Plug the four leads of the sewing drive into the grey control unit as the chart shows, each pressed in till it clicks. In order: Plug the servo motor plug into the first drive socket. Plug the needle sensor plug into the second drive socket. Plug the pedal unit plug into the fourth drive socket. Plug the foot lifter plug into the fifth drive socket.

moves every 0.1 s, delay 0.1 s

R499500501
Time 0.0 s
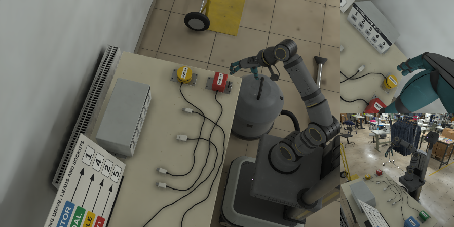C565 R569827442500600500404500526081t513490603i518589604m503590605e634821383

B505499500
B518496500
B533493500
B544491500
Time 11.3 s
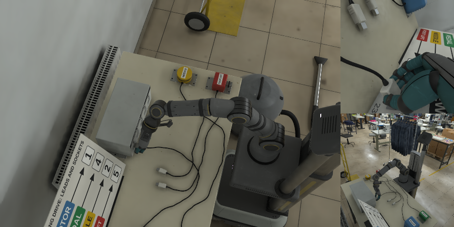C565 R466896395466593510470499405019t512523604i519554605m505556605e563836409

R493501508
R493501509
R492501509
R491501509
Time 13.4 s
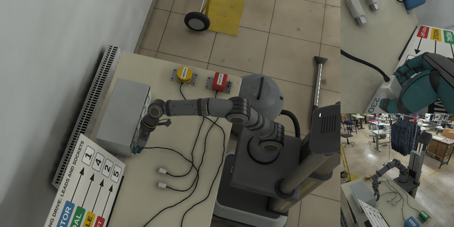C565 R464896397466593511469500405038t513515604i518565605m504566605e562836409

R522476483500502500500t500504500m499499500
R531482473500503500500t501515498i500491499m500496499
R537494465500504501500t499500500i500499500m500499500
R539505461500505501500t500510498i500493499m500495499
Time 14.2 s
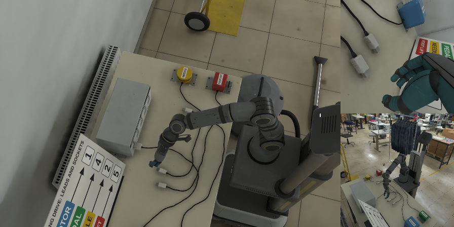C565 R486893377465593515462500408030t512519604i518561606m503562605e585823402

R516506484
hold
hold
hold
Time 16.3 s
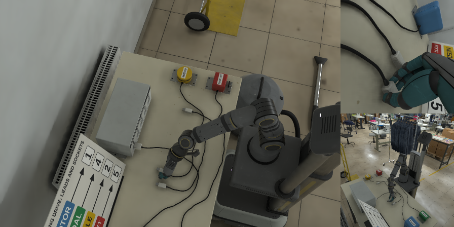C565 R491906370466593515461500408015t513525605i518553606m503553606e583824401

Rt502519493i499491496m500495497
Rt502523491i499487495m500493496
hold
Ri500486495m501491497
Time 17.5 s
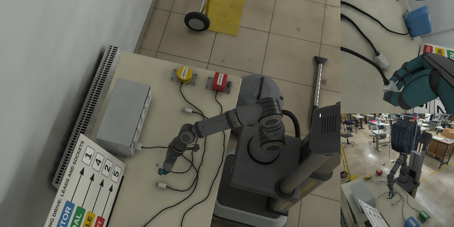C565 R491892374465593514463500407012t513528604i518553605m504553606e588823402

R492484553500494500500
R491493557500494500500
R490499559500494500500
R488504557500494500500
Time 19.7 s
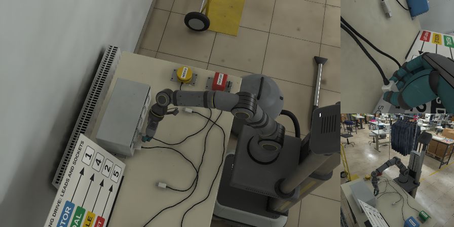C565 R472895408464593509474500403012t513528604i518553605m504553606e567833412

R495500502
R495500502
R496499502
R497499502
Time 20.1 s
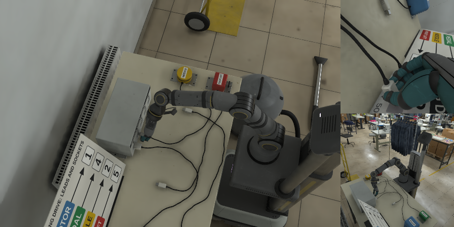C565 R471896408464593509474500403012t514528604i519553605m504553606e566834412

hold
R498500502
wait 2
R497501504500502501500t503530485i498480491m500487493
R496501506499504501500t504537479i498475488m500484492
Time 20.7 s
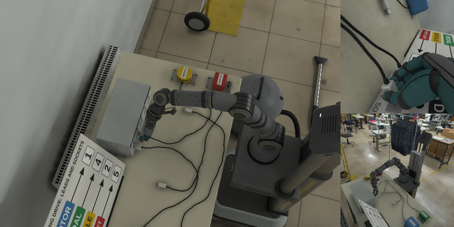C565 R470895408464593509474500403012t514528604i519553605m504552606e565835413

R495501507499505501500t504537478i499474487
R496501508499505501500i500474487m500484492
R495501508
R494501508
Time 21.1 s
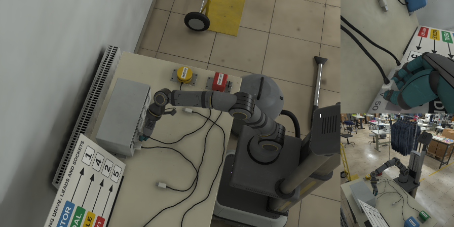C565 R469896409464593509470498405011t514529604i517553605m504553605e565835413

R493501508
R493501509
R492501509
R492501509t504537477m499484492
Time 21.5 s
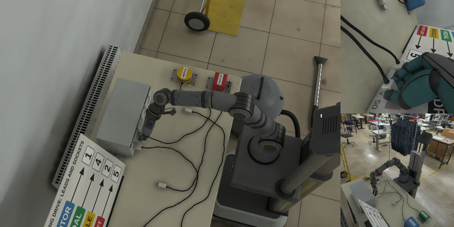C565 R469896409464593509470498405011t514529604i518553605m505553605e565835413

R493502508
R493501508
hold
R493501508500502501500
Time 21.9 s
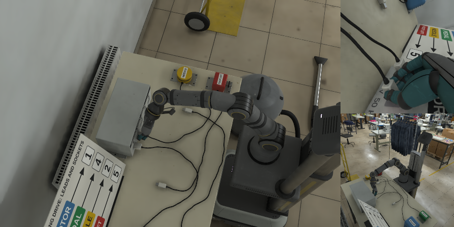C565 R468896409464593509470498405011t514529604i518553605m502554605e564836413

R494501507
R496501506t503529485i499480491m502488495
R498501505t501511497i499493498m501496499
R499501503501501500500t500499500i499500500m499500500
R500501503501500500500t499499500i498501500m499501500
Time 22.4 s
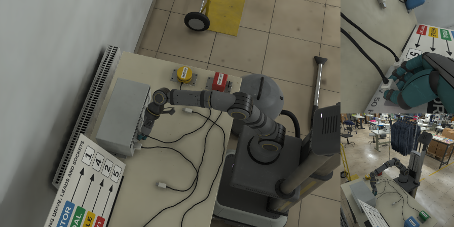C565 R468896410463593509470497405012t515529604i521553605m504555606e564836413

Rt499498500i499501500
Rt499498500i499501500m500501500
Rt500493500i499504500m500504499
Rt499493500i499506499m500505499
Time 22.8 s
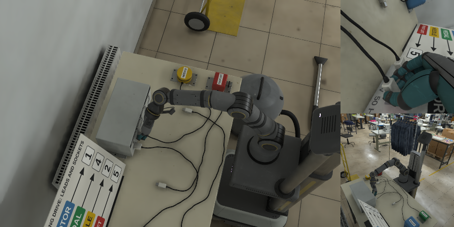C565 R468896410464593510470498405017t514527604i519557606m502557606e564835413

Ri499506499m501504499
R501497500t499496500i500503499m501504499
R506487498t499496500i500502500m501504500
R514477498i500499500m500500501
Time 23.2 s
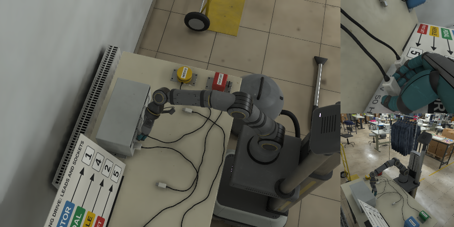C565 R468896410464593510470498405030t513520604i518563605m503562605e564835413

R528475505i500499501
R541480516m500498500
R549492526500501499500
R552501532
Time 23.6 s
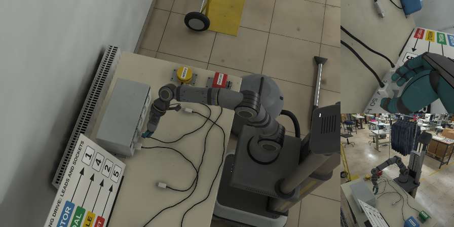C565 R476889412463592510470498405032t512517604i518562605m503562606e572830412

R552507535500501499500
R552509536500501499500
R552509536501501499500
R553510536501501499500
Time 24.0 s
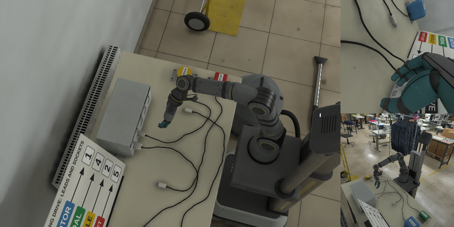C565 R496890425464593511468498405032t512517604i518562606m503562605e586824412

R553510535
R551510534500501499500
R544508530
R535506525
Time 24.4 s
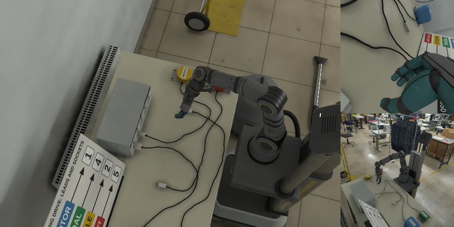C565 R513893438464592512467499406032t512517604i518562606m503562605e593822411

R521504515
R510502508
hold
R500500501
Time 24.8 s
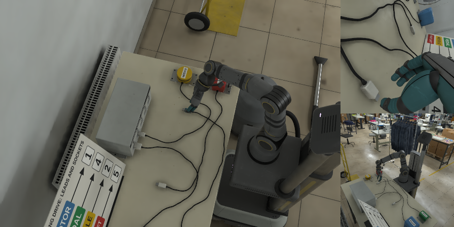C565 R521895443464593512467499406032t512517604i518562606m503562605e594822412

hold
R499501500t500502500i500497500m500497500
R499507500500499500500t500503500m500499500
R499515499501497500500t501510498i500493498m500497499
R500522499501496500500t500501500i500498500m500499500
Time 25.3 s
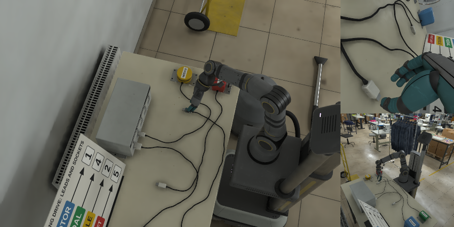C565 R521896443465593512467499405028t513519604i518559606m503560605e593822412

R500525499t501507499i500495499m500497500
R500523500500498499500t500496501i500503501m500500501
R500518500
R500511500
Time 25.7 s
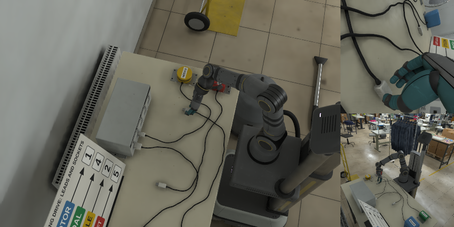C565 R521904443465593511471500404022t513523604i518557605m503559605e590823415

R500505500
hold
Rt500503500i500496500m500497500
Rt500505500i500494500m500494500
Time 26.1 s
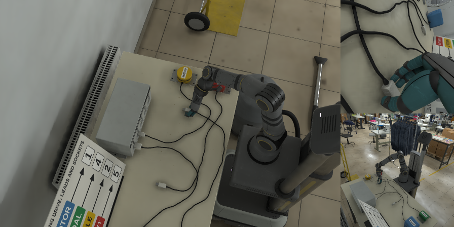C565 R521906443465593511471500404027t513520604i518559606m503559606e590823415

Ri500494500
Rt500504500i500494500m500494500
Rt500504500i500494500m500494500
Rt500499500i500497500m500494500
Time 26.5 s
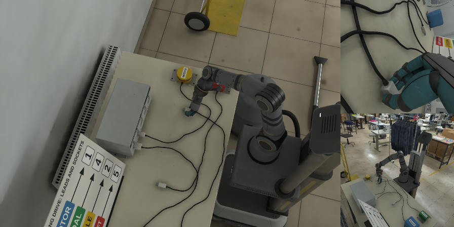C565 R521906443465593511471500404017t513524604i518553606m503553606e590823415

Rt500504499i500496499m500498499
Rt501513496i499492497m500497498
Rt502522493i499488495m500496497
Rt502522492i499487495m500494497
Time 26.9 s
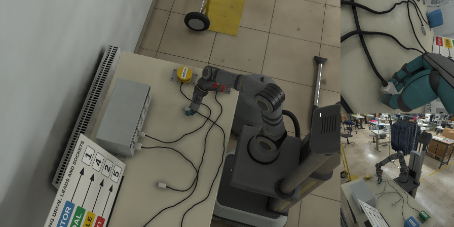C565 R521906443465593511471500404014t513524604i517550606m503551606e590823415

Rt502522492i500485494m501493497
hold
Ri499485494
Rm500492497
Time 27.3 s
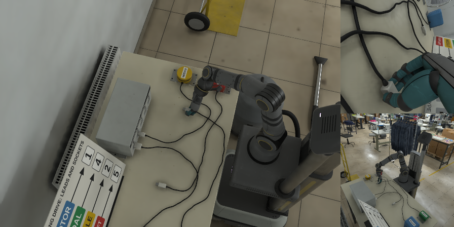C565 R521906443465593511471500404013t513525604i519550606m504551605e590823415

hold
hold
R497488499
R491476498
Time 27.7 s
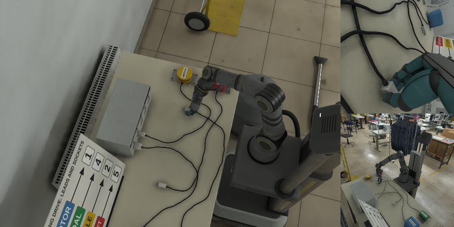C565 R521906443465593511471500404012t513525604i517550606m504551606e590823415

R475471493500499500500
R459475489
R446484485500498500500
R440492483
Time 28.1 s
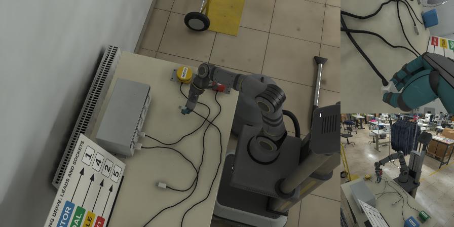C565 R511897440465593511472501404012t513525604i517550606m504551606e587824415

R438497484500499501500
R440499486e462518507
R449500493
R461500499
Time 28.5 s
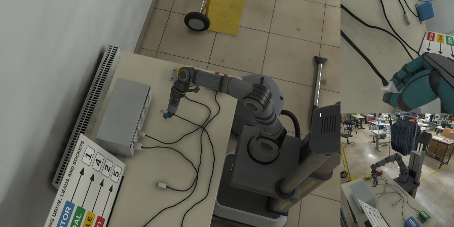C565 R493896434465593510473501404012t513525604i517550606m504551606e578828417

R477500503500500501500
hold
hold
hold
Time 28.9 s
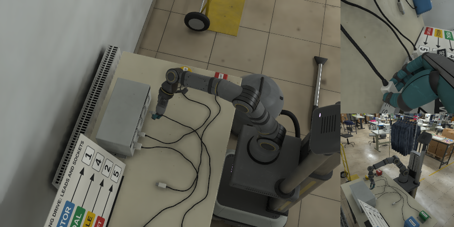C565 R483896434465593510473500404012t513525604i517550606m504551606e570833419

R500500501
hold
R497500501
R495500501
R493500501500499501500
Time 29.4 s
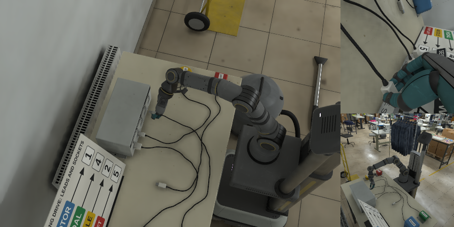C565 R482896434464593510473500404012t513525604i517550606m504551606e569833419

R493499502
R493499502
R493500502
R494500502
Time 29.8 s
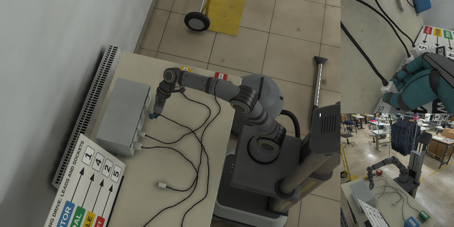C565 R479896434463592510474500403012t513525604i517550606m504551606e568835420

R494500502
R495499502
R495499502
hold
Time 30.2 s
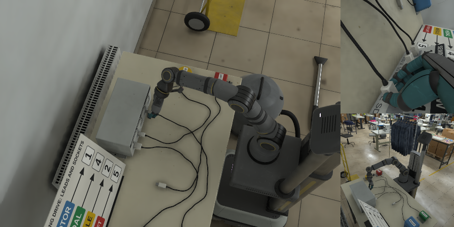C565 R478896435463593510474500403012t514525604i517550606m504550606e566836420

hold
hold
R497501504499502499500t500525490i500482493m500491496
R496501506499504499500t503536480i499475487m500487493
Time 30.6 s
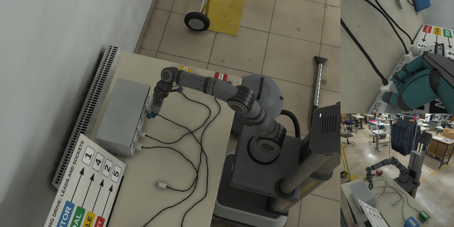C565 R477896435464593510474500403012t514525604i519550606m504550605e566836420

R495501507499505499500t503538479i497474486
R494501506499504500500t504540477i495474486m501485492
R494500507499503500500
R493501507
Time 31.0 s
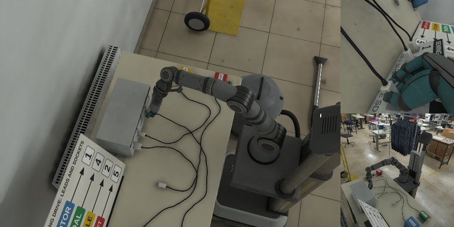C565 R477896436465593510470499405011t513526604i519550606m503551605e565837421

R493501507
R493501507t504538478i497472485m500483492
R492501507
R493502507
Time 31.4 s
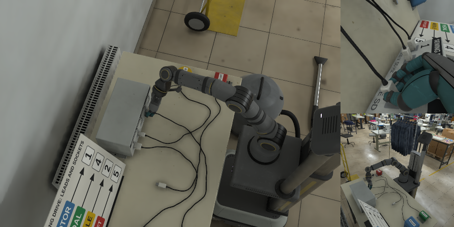C565 R475896436465593509470498405011t513527604i518550606m500551605e564838421

R493501508
R492501508
hold
hold
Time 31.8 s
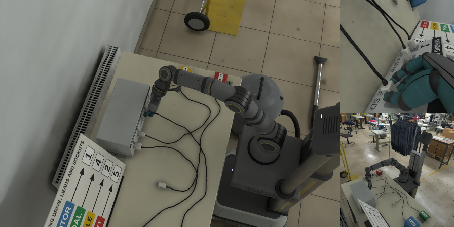C565 R475896436466594509470498404011t513527604i518550606m500551605e563839422

R494502507
R496502506t503530486i498478490m503487495
R497502504t501511497i499492498m501496499
R499502503501501501500t500499500i500501500m499500500
Rt500499500i500501500m499501500
